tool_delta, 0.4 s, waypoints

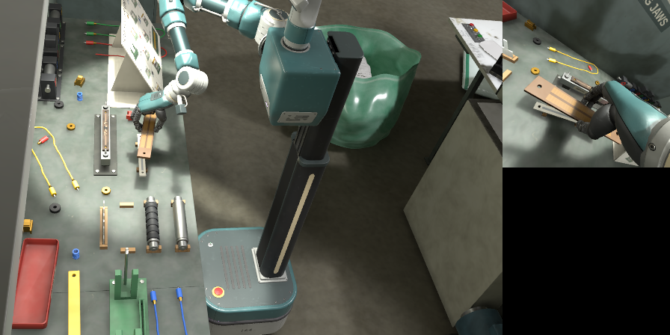R -85 1261 1322, -4 100 0, -100 -4 1, 32, tips 14 23 124, 24 69 125, 6 69 125, -10 43 56, -22 42 51. Base. Camera 1389, 13 72 69, 98 -18 0

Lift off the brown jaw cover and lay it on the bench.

R517425527501499510485t504536486i497480494m499482492r500500500l501500501 B500500500
